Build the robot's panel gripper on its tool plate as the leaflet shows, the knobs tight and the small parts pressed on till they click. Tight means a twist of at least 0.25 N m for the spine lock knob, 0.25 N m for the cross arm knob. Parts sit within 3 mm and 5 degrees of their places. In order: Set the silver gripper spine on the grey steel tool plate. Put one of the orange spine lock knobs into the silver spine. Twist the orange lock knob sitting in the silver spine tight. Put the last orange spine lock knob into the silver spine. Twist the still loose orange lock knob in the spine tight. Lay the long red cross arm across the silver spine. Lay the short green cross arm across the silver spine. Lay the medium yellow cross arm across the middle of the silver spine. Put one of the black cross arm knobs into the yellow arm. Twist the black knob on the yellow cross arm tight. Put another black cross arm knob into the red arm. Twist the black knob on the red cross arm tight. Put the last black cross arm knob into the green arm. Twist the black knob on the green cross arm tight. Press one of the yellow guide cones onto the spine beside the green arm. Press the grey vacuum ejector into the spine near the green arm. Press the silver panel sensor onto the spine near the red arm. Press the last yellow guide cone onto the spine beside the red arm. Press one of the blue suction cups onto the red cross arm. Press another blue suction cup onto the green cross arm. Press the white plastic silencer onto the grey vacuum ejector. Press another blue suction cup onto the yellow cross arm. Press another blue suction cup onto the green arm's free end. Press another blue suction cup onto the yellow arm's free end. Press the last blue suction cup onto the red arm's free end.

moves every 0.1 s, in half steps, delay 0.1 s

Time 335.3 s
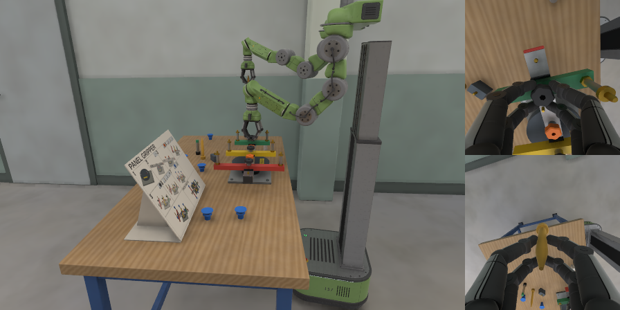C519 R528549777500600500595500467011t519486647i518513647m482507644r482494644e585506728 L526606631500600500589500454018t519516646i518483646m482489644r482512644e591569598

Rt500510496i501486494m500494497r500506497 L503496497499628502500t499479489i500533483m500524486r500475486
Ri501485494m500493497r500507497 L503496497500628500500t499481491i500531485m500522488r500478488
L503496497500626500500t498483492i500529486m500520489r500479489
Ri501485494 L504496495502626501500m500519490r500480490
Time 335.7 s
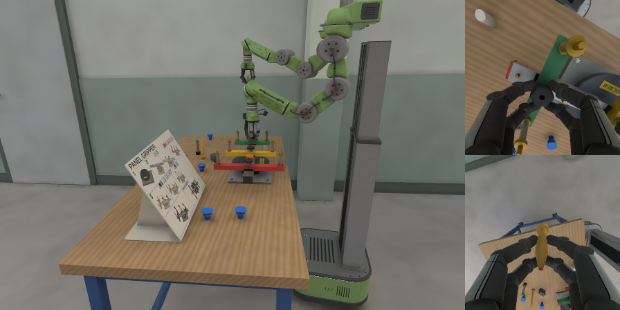C519 R528549778500600500595500467011t519487647i518513647m482506644r482494644e585506728 L526606631500600500519500402016t520515645i518482646m482490644r482510644e592566598

Ri501485494 L504496495501626503500i500528486r500481490
Ri501485494 L504496493499626502500t499484493i500528487r500482491
Ri501485494 L504496493499626502500
L504498493499626502500
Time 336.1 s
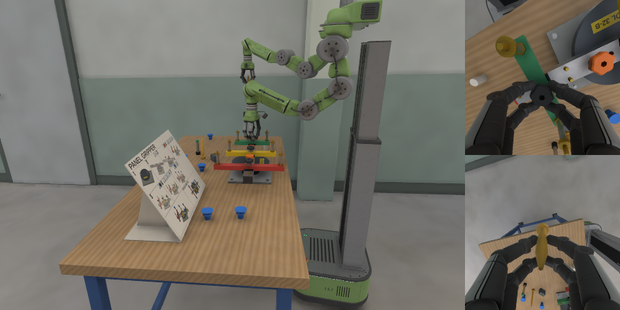C519 R528549778500600500595500467011t519487647i518513647m482506644r482494644e585506728 L526606631500600500435500424017t519515645i518482646m482489644r482511644e593562597

L503498490499626502500m500519491
L503498490500626500500
L501498490500626500500
L501498490502628501500t499484493i501527487m501518491r501482491
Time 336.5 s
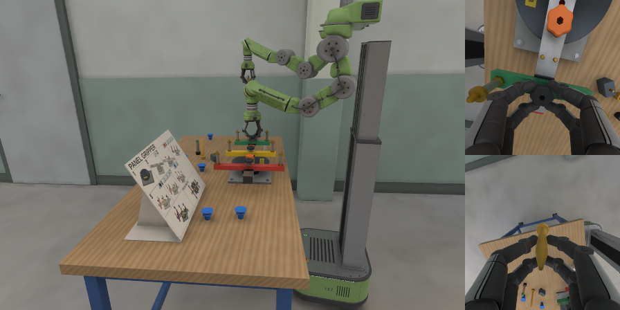C519 R528549778500600500595500467011t519487647i518513647m482506644r482494644e585506728 L526606632501600500401501514017t519515645i518483646m482489644r482511644e594558597

L499498489501626503500r501483491
Ri501485494 L499498489501626503500
Ri501485494 L497498489499626502500t499484493i501526488m501517492r501483492
Ri501485494 L497498491499626502500
